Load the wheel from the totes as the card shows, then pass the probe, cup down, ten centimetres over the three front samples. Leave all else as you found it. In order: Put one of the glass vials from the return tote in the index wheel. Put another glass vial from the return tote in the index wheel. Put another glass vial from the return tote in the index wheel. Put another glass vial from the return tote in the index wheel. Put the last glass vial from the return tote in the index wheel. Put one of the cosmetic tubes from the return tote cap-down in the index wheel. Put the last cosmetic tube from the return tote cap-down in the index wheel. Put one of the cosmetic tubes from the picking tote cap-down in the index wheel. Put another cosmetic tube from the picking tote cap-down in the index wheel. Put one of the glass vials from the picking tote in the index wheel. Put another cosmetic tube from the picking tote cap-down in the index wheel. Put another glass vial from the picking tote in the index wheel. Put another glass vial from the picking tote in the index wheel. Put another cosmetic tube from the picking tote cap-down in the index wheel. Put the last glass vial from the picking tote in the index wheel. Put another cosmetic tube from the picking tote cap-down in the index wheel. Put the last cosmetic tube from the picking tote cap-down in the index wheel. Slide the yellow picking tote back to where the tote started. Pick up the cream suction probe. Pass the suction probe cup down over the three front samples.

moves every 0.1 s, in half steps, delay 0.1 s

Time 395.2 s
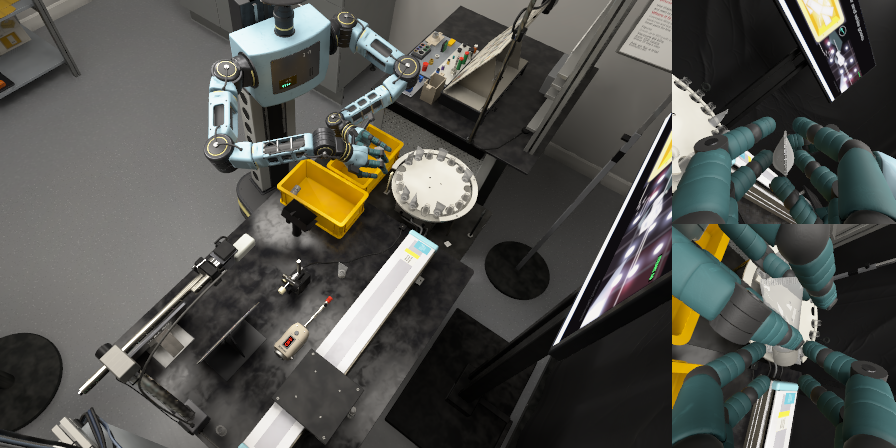C558 R547771474580559510560422481033t518476631i519525631m481522630r481478630e429756472 L550767488564477427442423473015t519515631i519484631m481482632r481517632e573756570

R440478499504506509500 L512492530485506526500r500494497
R430488501509512518500t500494500i500506500m500507500r500493500 L521494520477508542500m500508497r500493497
R438500503511514523500t500482500i500518500m500519500r500481500 L538500505466512563500e521518542
R447512503512514526500t500471500i500529500m500530500r500470500 L549502496457516581500m500509497e526524556
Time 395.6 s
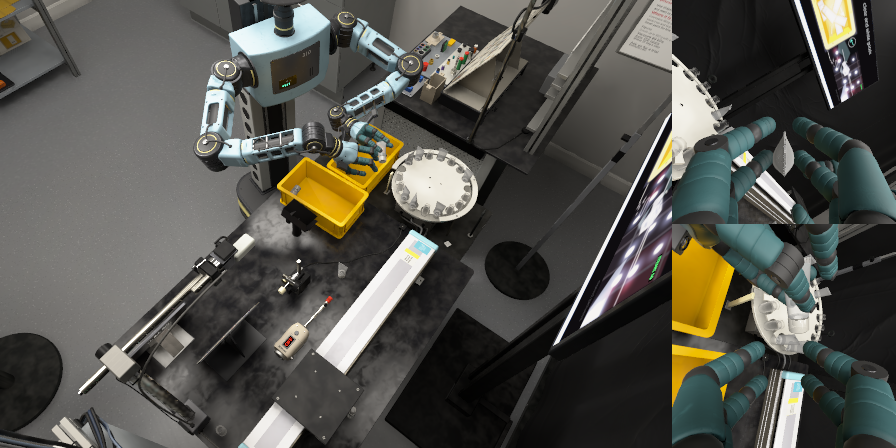C558 R537768474577563508563426476038t518473631i519527631m481526631r481474631e422754471 L552766492565481427455412483015t519515631i519484631m481482632r481517631e576757575

R445526506514520534500t500464500i500536500m500537500r500463500 L555504492451520592500e526524564
R437538509517526542500t500474500 L558504491449520597500m500509497r500492497e524524568
R437538509517526542500t500486499 L557504493449518597500e520518566
R444536510514524538500m500506499 L557504493448514599500m500510497
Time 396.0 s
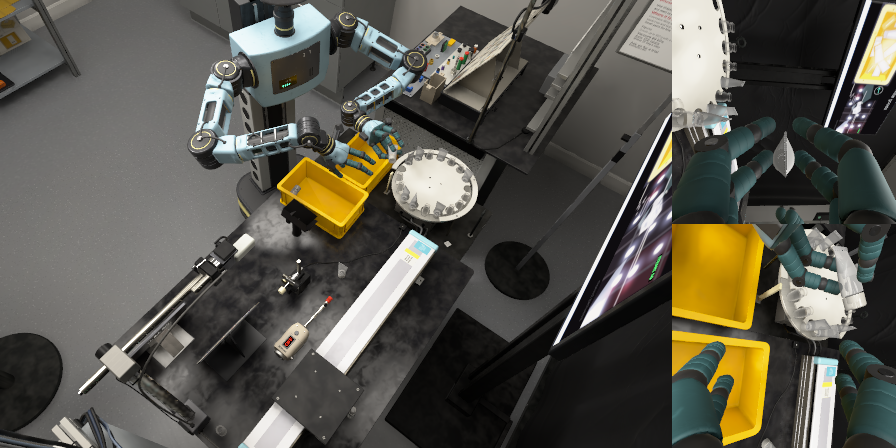C558 R526774475561579505573446459112t518435631i519564631m481564631r481436631e418751471 L563768490563497422516403517015t519516631i519484631m481483631r481517631e581761588

R445532506512526538500 L558504491450508600500r500491497
R443536507512528539500i500501500 L558504491451506601500
R438538507510530538500 L555504492456502596500m500510496
R440538508507530539500 L550502494460500589500m500511496
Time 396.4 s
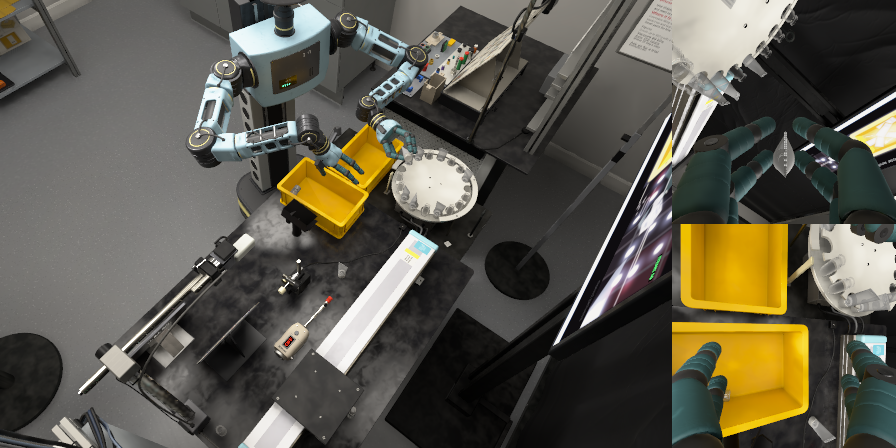C558 R517780475546589503576463446112t518434631i519566631m481566631r481434631e418750471 L572769488558509419563432538015t519516631i519484631m481483631r481517631e583764595

R443534507506530537500 L538502495469498570500r500490497
R445534506504530536500 L530502497478498554500
R433542509503536542500 L526502497483498547500m500511496
R419552511502544550500 L530500495480496553500r500489496e502498510
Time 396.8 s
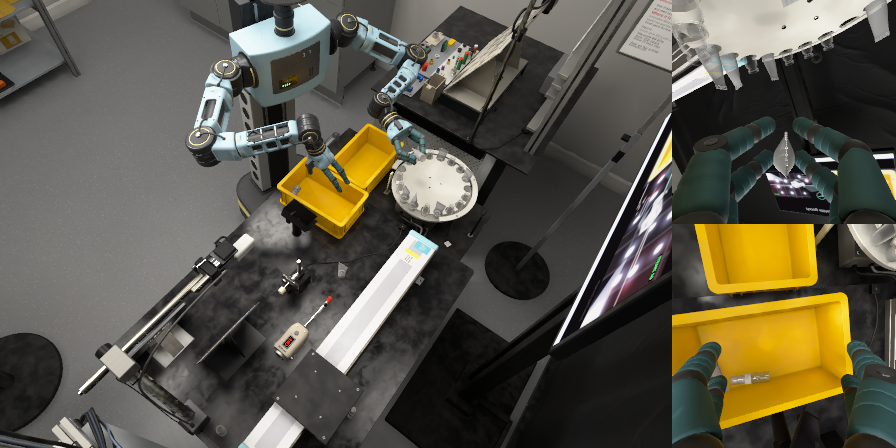C558 R505787476523597500569483429112t518434631i519566631m481566631r481434631e417749471 L580770487553518417584475548015t519516631i519484631m481483631r481517631e583767602

R421550510499544551500 L539500493476490571500m500512496
R436542508497538541500 L549502491469486588500r500488496
R462524505498522526500e512498499 L555504492466482599500
R480512504e507492499 L558504491467480602500
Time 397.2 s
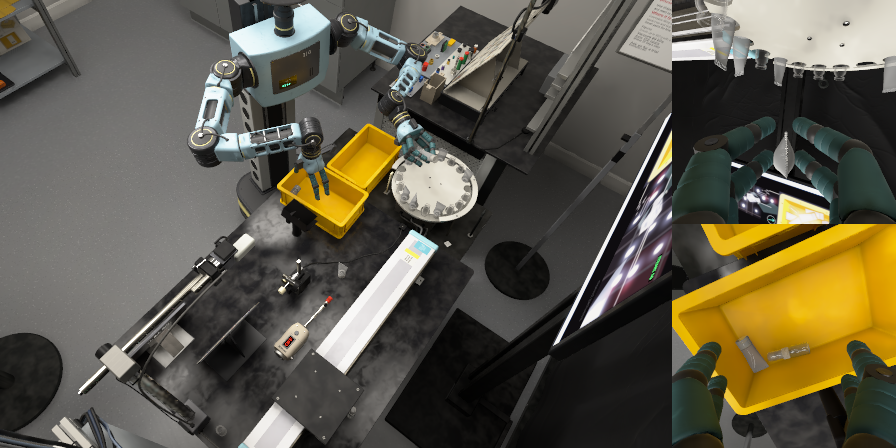C558 R493795477498600497553498415112t518434631i519566631m481566631r481434631e418749471 L588771485547529417580525554015t519516631i519484631m481483631r481517631e583768603

Re503494499 L555502492468476598500
R497500501499500502500 L551504492473474594500m500513496r500487496
L539500493480478575500
L530502495485482557500
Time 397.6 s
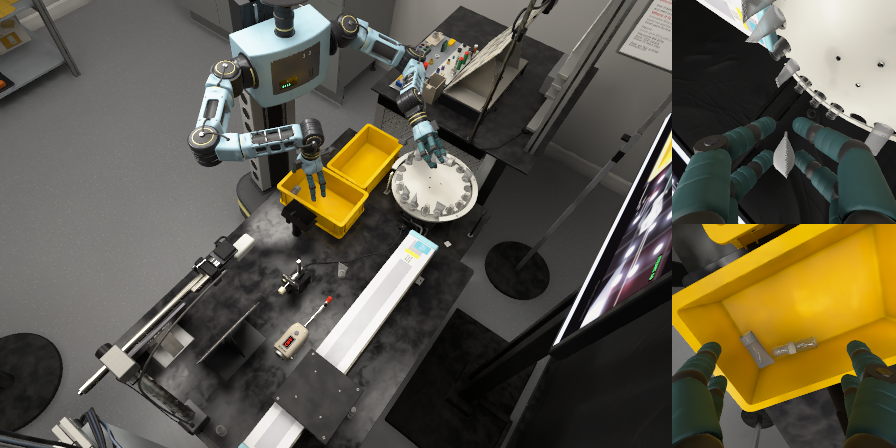C558 R492796478496600497552499415112t518434631i519566631m481566631r481434631e418748471 L596771484541538417548568555015t519516631i519484631m481483631r481517631e583770603

L524500496487484547500
L527502496489482548500r500486495
L537502494488476563500m500514495e495498479
L547502492484468581500
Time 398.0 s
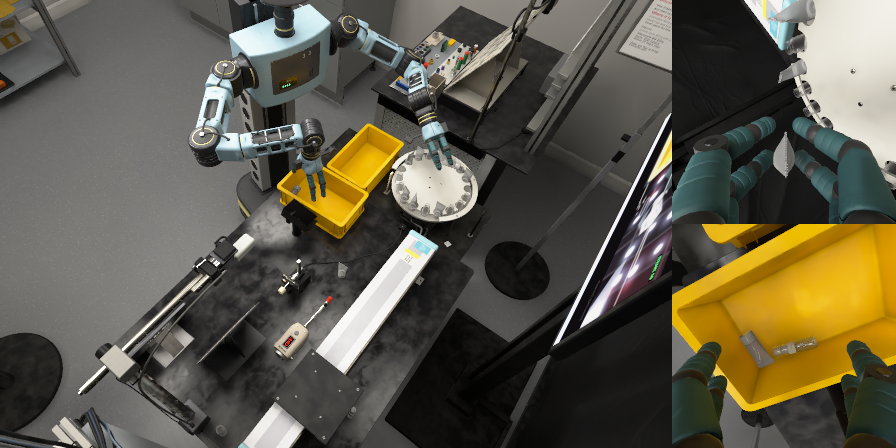C558 R492796478496600496552499415112t518434631i519566631m481566631r481434631e419748471 L601772482536545418518583553015t519516631i519484631m481483632r481517632e582771601

L554502491483460592500
L556504490485454597500r500485495
L557504489486450598500
L557504489489446597500m500514494r500485494
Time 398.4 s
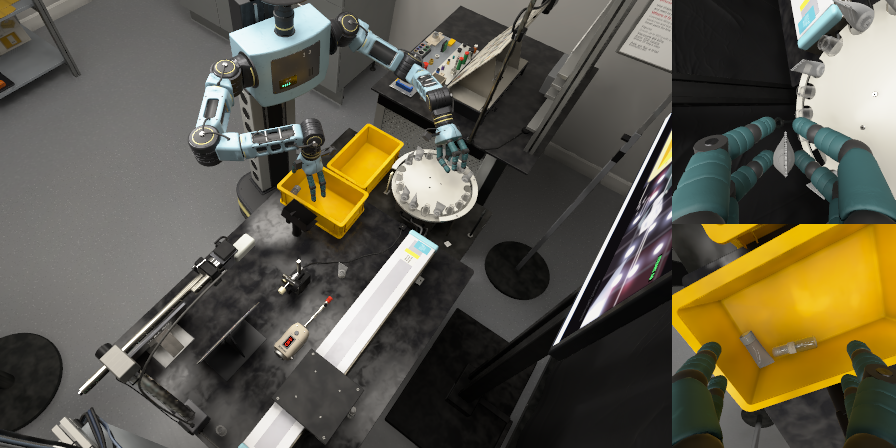C558 R492796478496600497552499415112t518434631i519566631m481566631r481434631e419748471 L612773480526556422451578539015t519516631i519484631m481483632r481517632e580770593

L556504490490444596500m500515494
L556504490494442593500
L554506491497444590500r500485494
L552508490498448584500r500484494
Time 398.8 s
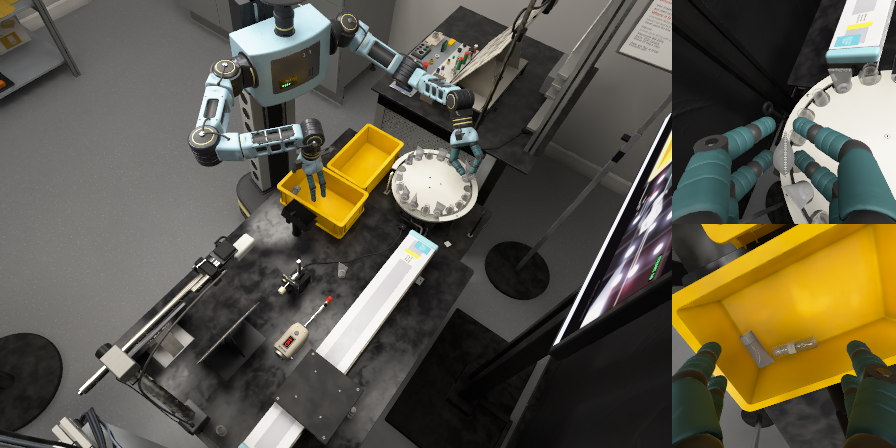C558 R492796477496600496552499415112t518434631i519566631m481566631r481434631e419748471 L621775478517564426411542516015t519516631i519484631m481483632r481517631e578768584

L539522493499458569500
L529538496498468548500m500516494
L516554499499480529500m500516493
L510558503500488513500
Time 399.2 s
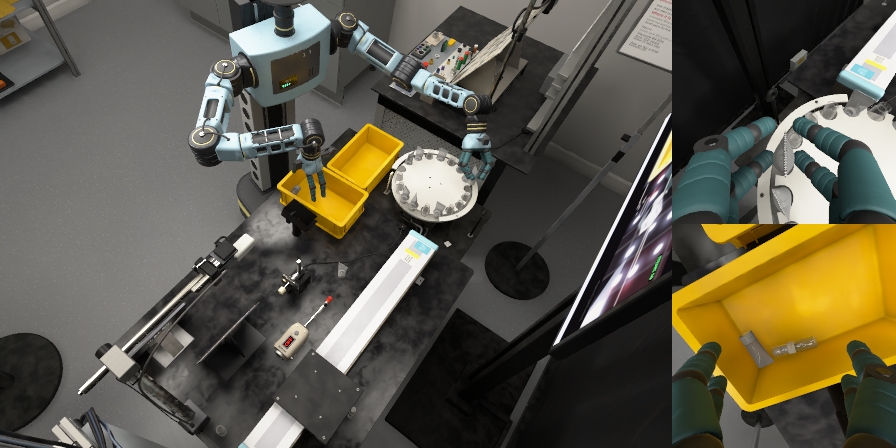C558 R492796477496600496552499415112t518434631i519566631m481566631r481434631e419748471 L627780477507569428400503492015t519516631i519484631m481483632r481517631e575759574

L503544504r500484493
Lr500483493
Lm500517493
hold
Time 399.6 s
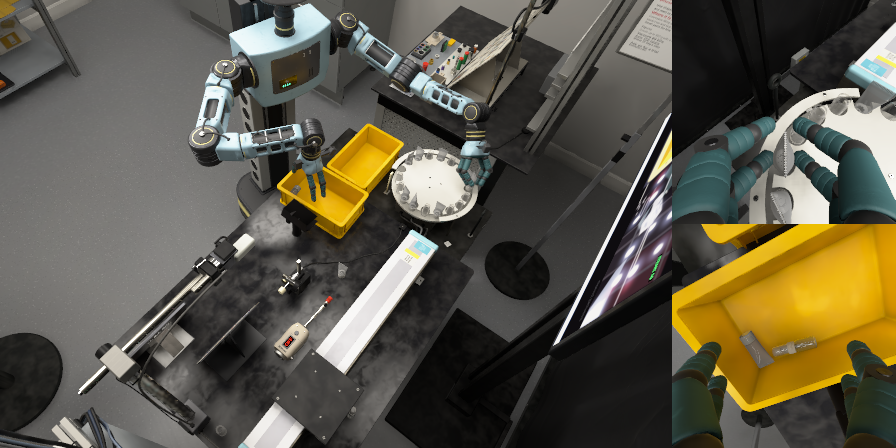C558 R492796477496600497552499415112t518434631i519566631m481566631r481434631e419748471 L628787477507569428401499489015t519516631i519484631m481483631r481517631e574761573

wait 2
R498526504 L496504503r500483493
R496554503 L494510504501500503500m500518493
R496582503 L494518504
R497592501 L496524504
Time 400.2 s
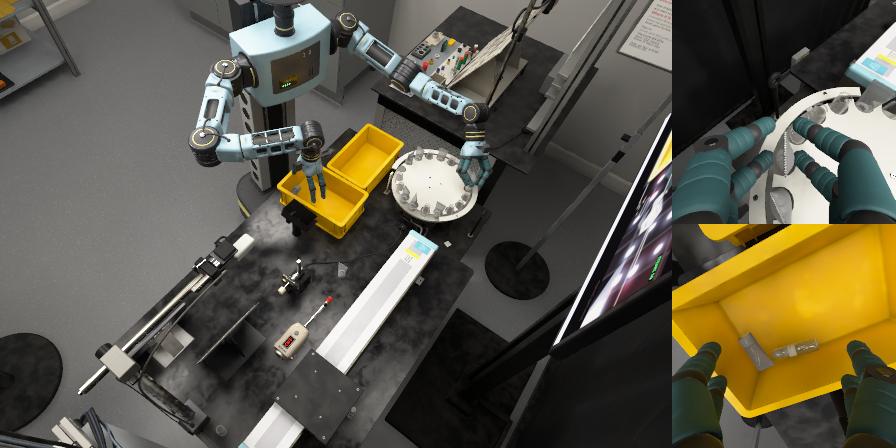C558 R492799478495600497552499415112t518434631i519566631m481566631r481434631e418749471 L628788477507570428401499489015t519516631i519484631m481483631r481517631e574761573

R498596504r500508504 L496530503
R501584503r500520511 L499532502r500482492
R499542502r500507504 L497520501m500519492
R498516504497502496500r500502501 Lt500506500i500494500m500513494r500488494
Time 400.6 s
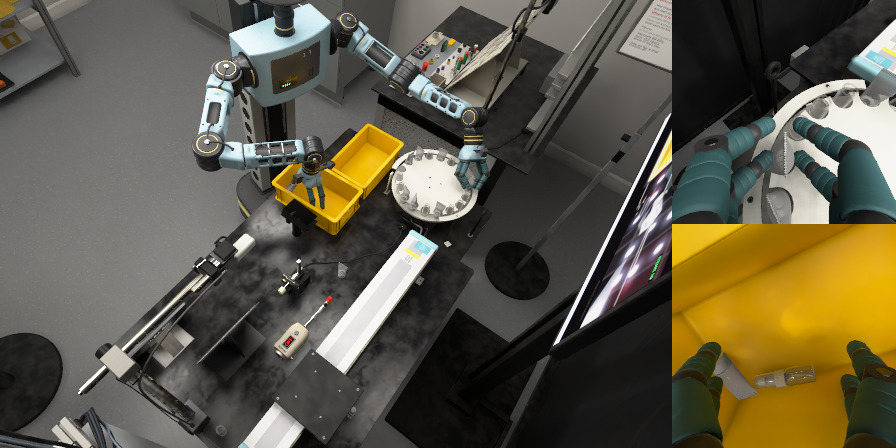C558 R492815477494600498553501415112t518434631i519566631m481566631r481433631e419756472 L628793477506570429401498489015t519516631i519484631m481483631r481516631e573763573

Lt500508500i500492500m500510494r500491494
Lm500509494r500492494
Li500496500m500508495r500493495
Lt500501500m500507496r500494497
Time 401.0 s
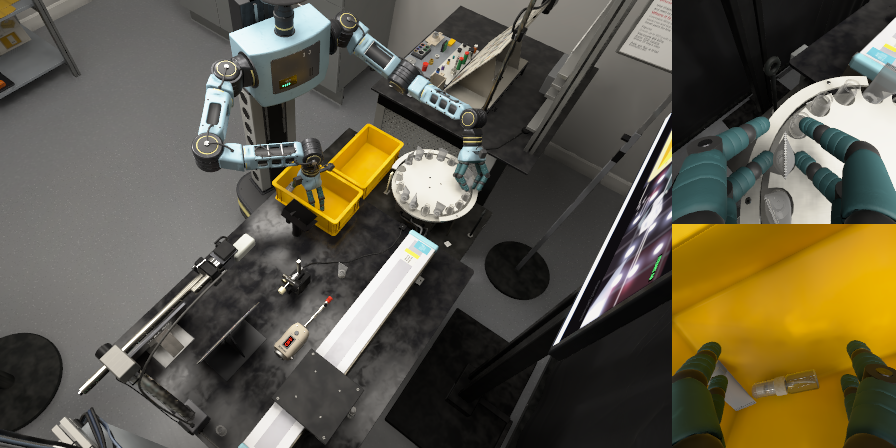C558 R492816478495600497552500415112t518434631i519566631m481566631r481434631e418756472 L628794477506570429401498489028t519522631i519478631m481483630r481517630e573763573

Lm500506497r500495498
Lm500505498r500495499
L498498504m500504499r500496499
R500498500 Lm500502500r500497500
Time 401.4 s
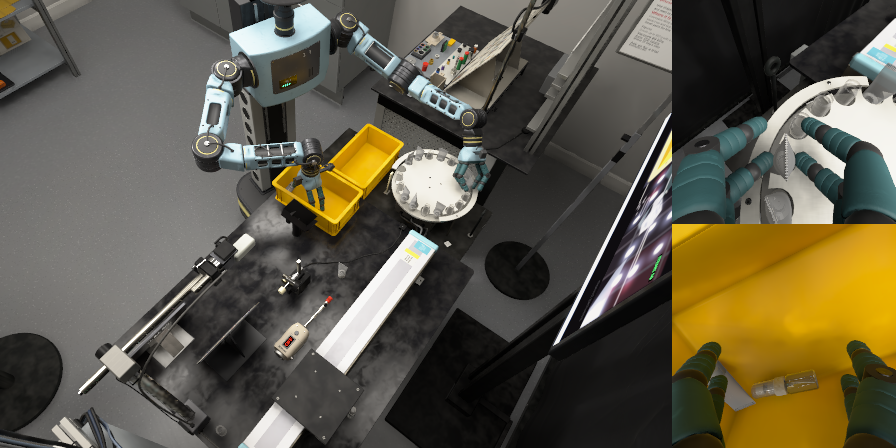C558 R492816478495600497552500415112t518434631i519566631m481566631r481434631e418756472 L628794477506570429401498489030t519523631i519477631m481483629r481518629e573763573

R506498496 Lm500501500r500498500
R513498491 Lm500501500r500499500
R521498488 Lm500500501r500500501
R521494488 Lm500499501r500501501
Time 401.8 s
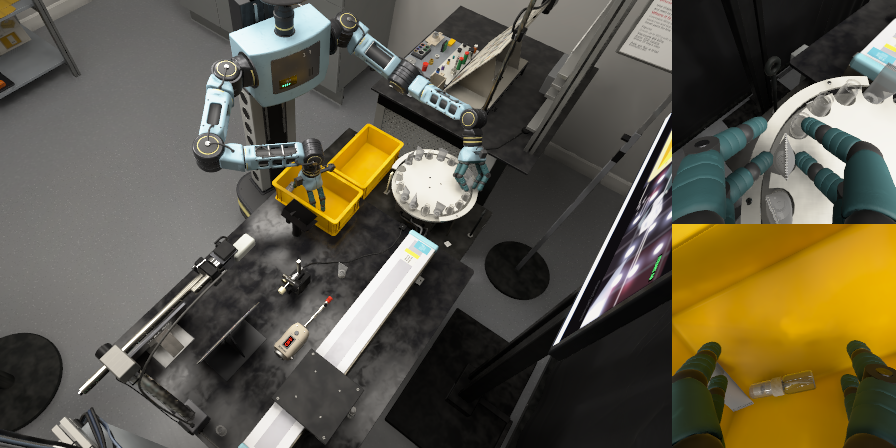C558 R493816477495600497552500415112t518434631i519566631m481566631r481434631e419756472 L628794477506570429401498489030t519523631i519477631m481482629r481518629e573763573

R512488495 Lm500498501r500501501
R496484503 Lm500498501r500502501
R481490511 Lm500497501r500503501
R472498515 Lm500497501
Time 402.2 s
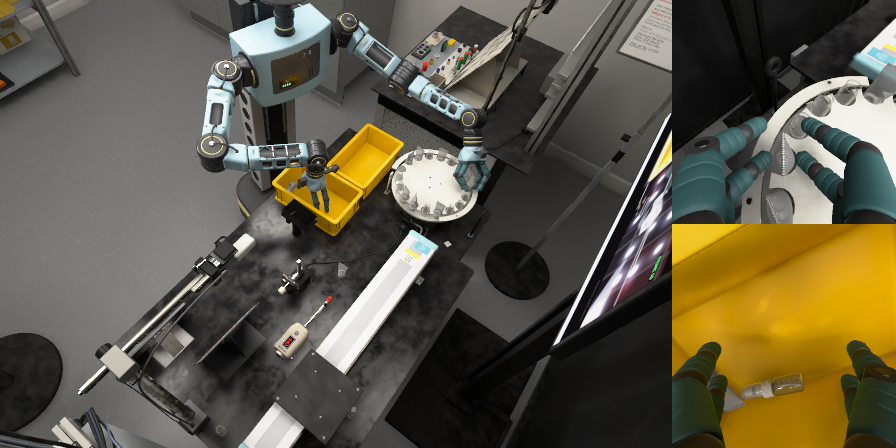C558 R495814476495600497552500415112t518434631i519566631m481566631r481434631e421756472 L628794477506570429401498489030t519523631i519477631m481480630r481519630e573763573

R478512513 Lm500496501r500504501
R489518508 L496496503
R513516500 L497472501m500496501r500503501
R533508492 L499444502m500498500r500502500
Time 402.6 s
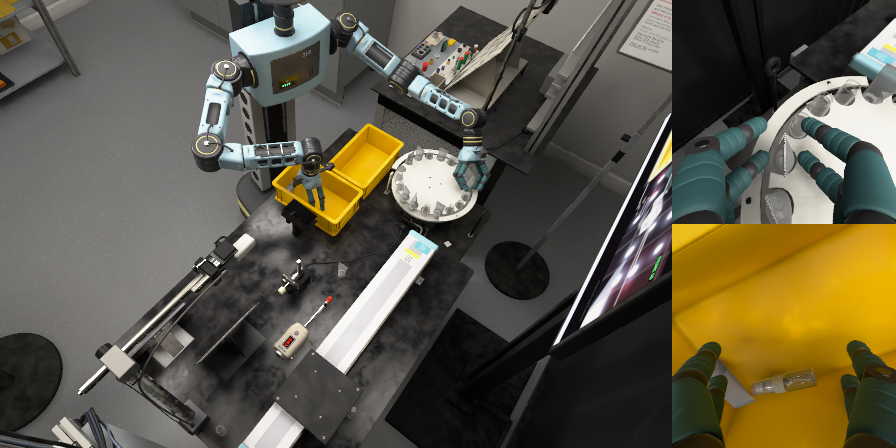C558 R492816478496600497552499415112t518434631i519566631m481566631r481434631e418756472 L628793477506570429401498489030t519523631i519477631m481478631r481522631e573763573

R546502489 L496410504m500500499r500501500
R544496488 L489398508m500501500
R530476493 L470408519500502500500m500501500r500499500e516488522
R513452497t500506500i500494500m500494500r500506500 L447432534
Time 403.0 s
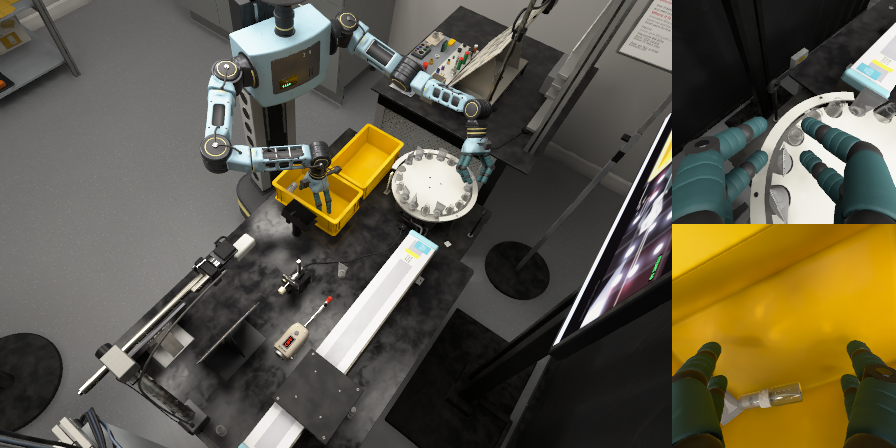C558 R499817475495600497552500414112t518434631i519566631m481566631r481434631e426757472 L627779477507570429401498489030t519523631i519477631m481476631r481524631e575759574

R500428504501502498500t500512500i500488500m500488500r500512500e504470496 L411460556500504500500
R489414512504508500500t500512500i500488500e494462495 L382480575501506498500
R478414525513518502500t500511500i500489500m500489500r500511500 L360492586501508498500
R468424537519528503500t500511500i500489500m500489500r500510500 L353496592502510501500
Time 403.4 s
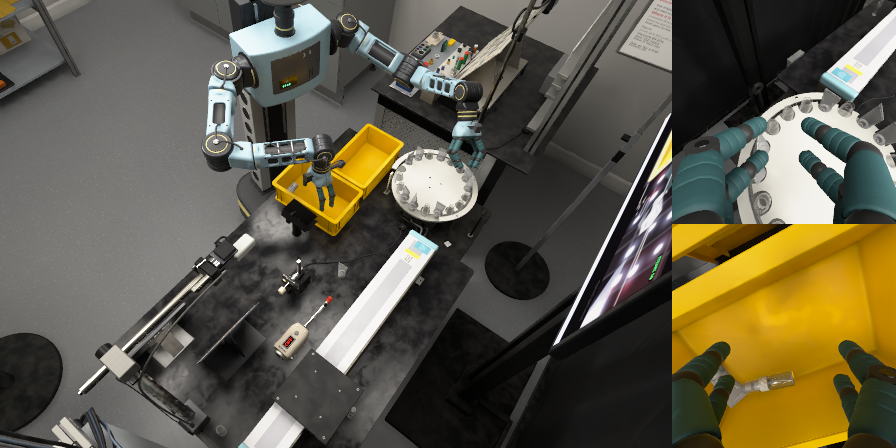C558 R500807476496600498551500414096t518444631i519557631m481556632r481443632e426753471 L615772485507570428401499490030t519523631i519477631m481477631r481523631e578767585

R461446543523534503500t500512500i500489500m500489500r500511500 L351496591502510501500
R461464541523532503500t500511500i500489500m500489500r500510500 L358496586504510502500
R473482527516522504500t500511500i500489500m500489500r500510500 L382498570
R486492515510512503500t500512500i500489500m500489500r500511500 L412498554504506502500
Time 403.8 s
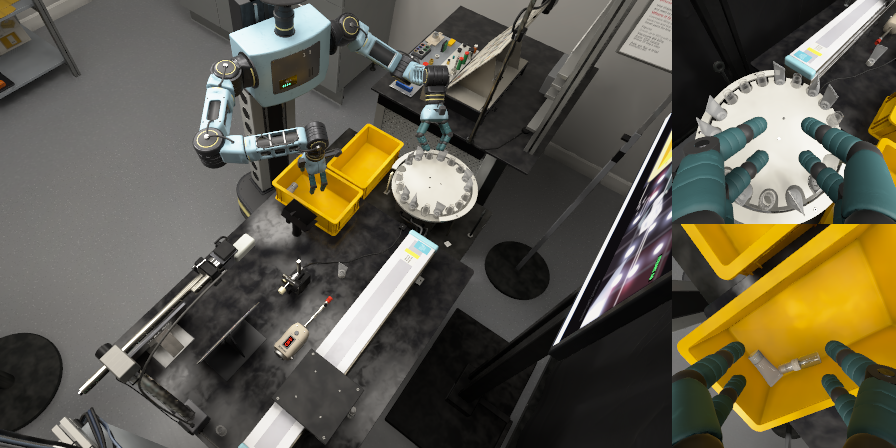C558 R494796483496599510535511407071t518458631i519545631m481545632r481455632e421750471 L590771501505569428400501494030t519523631i519477631m481477631r481523631e579777601

Rt500512500i500489500m500489500r500511500 L448500532
R499500502t500511500i500488500m500489500r500511500 Le501498512
Rt500505500i500489500m500489500r500512500
Rt500504500i500494500m500494500r500506500
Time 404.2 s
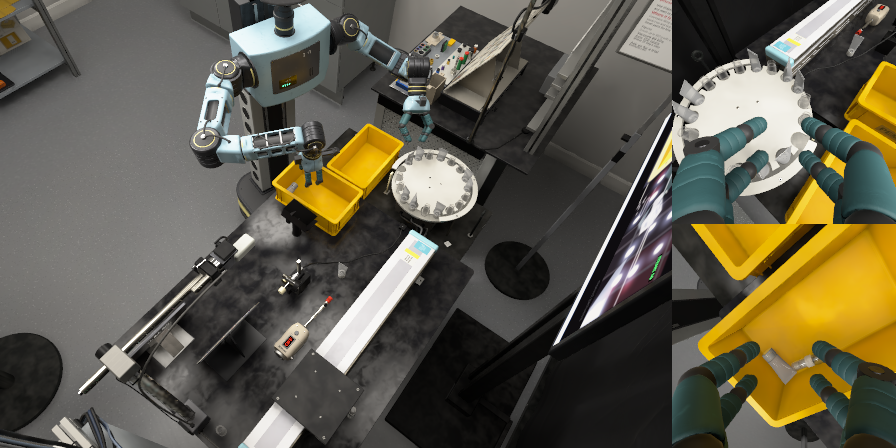C558 R493795484495599515530516406041t518473631i519530632m481531632r481468632e420750471 L579771508503570429400501496030t519523631i519477631m481477631r481523631e578779607

Ri500495499m500495499r500506499
Ri500499499m500498499r500501499
Rt500491502i500508502m500508502r500492502
Rt500474503i500527503m500527503r500473503
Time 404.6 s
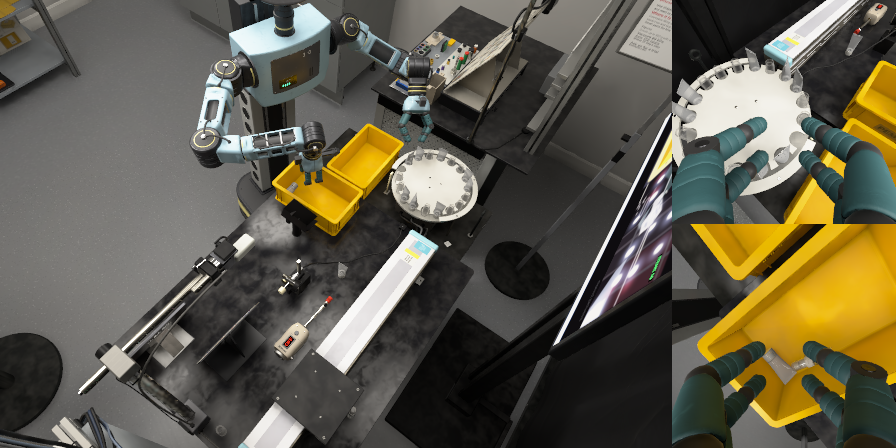C558 R493795484495599515530516406036t518474632i519526631m481526631r481473631e420750471 L579771508503571429400500496030t519523631i519477631m481477631r481523631e578778607

Rt500463500i500538500m500537500r500463500
Ri500533498m500533498r500468498
Rt500481497
Rt500492498
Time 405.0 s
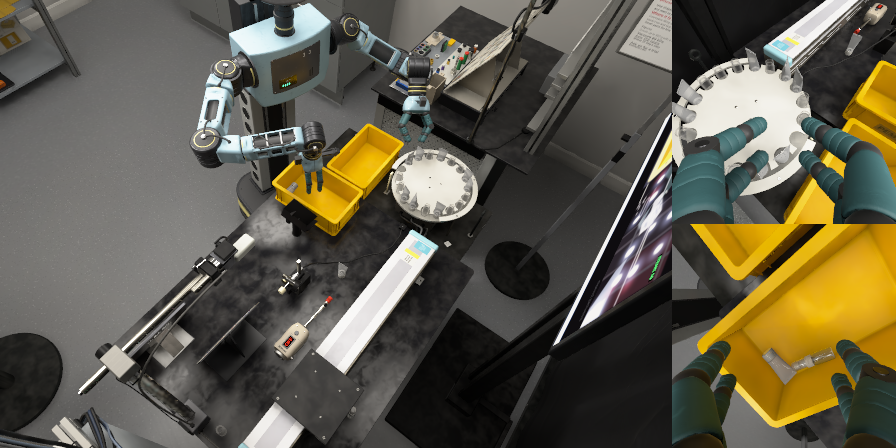C558 R493795484495599515530516406105t518440633i519561633m481560633r481439633e420750471 L579771508503571429400500496030t519523631i519477631m481477631r481523631e578778607

hold
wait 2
R497500501500498500500
R496500500496484498500
R493502501491466496500
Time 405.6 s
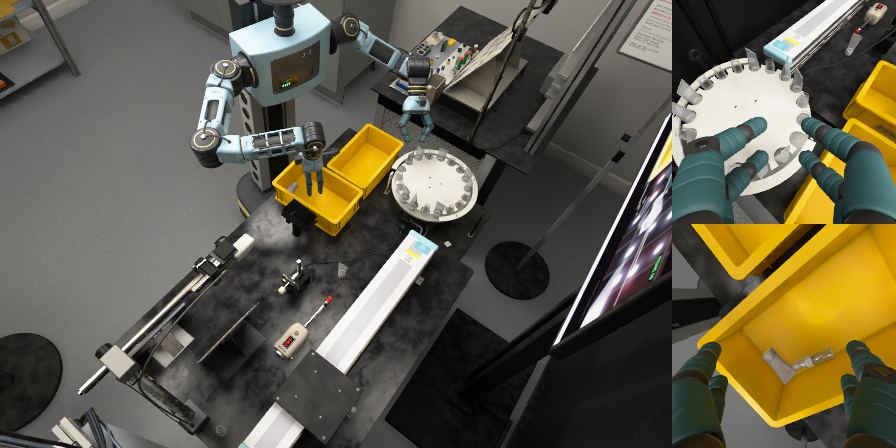C558 R493795484495599515530516406112t518434631i519566631m481566631r481434632e420750471 L579771508503571429400500496030t519523631i519477631m481477631r481523631e578778607

R491502500484444492500
R487502498479430492500
R487506498481432493500
R489514499485446495500
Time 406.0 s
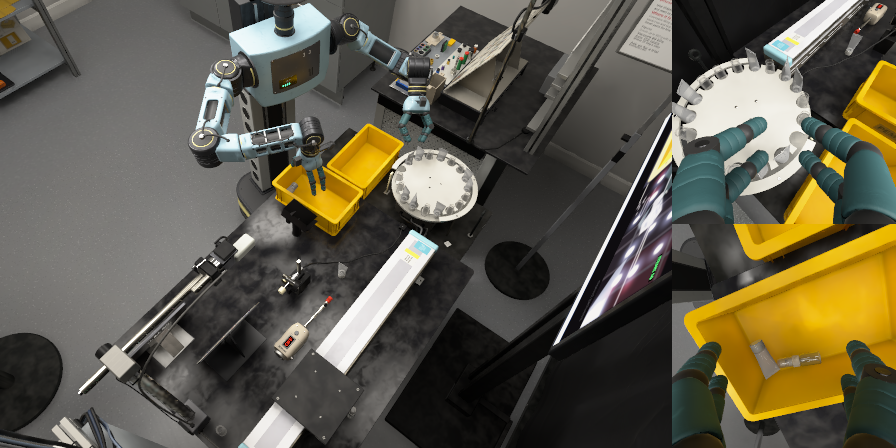C558 R491795484496600504560505421112t518434631i519566631m481566631r481434631e418750471 L579771508503571429400500496030t519523631i519477631m481477631r481523631e578778607

R493538501491468496500
R496560500
R497580501498496499500
R497586501
